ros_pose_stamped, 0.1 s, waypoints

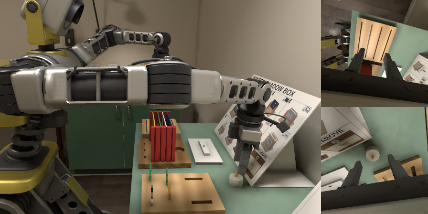R 573 -171 72, -6 2 -100, -30 -95 0, 60. L 410 284 190, 0 1 -100, 100 -6 0, 45. Base. Camera 260 -723 409, 14 95 -29, 99 -14 2
right_pose: {position: {x: 0.5731, y: -0.1709, z: 0.0725}, orientation: {x: -0.988, y: 0.152, z: 0.033, w: 0.004}}
right_gripper: {position: 0.0604}
left_pose: {position: {x: 0.4096, y: 0.2837, z: 0.1897}, orientation: {x: -0.728, y: -0.685, z: -0.002, w: 0.002}}
left_gripper: {position: 0.0448}
base: {forward: 0.0000, left: 0.0000, turn_left: 0.000}

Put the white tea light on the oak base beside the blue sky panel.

right_pose: {position: {x: 0.5715, y: -0.1667, z: 0.0725}, orientation: {x: -0.991, y: 0.126, z: 0.033, w: 0.004}}
left_pose: {position: {x: 0.4094, y: 0.2835, z: 0.1898}, orientation: {x: -0.733, y: -0.680, z: 0.000, w: 0.003}}
base: {forward: -0.0007, left: 0.0000, turn_left: 0.000}
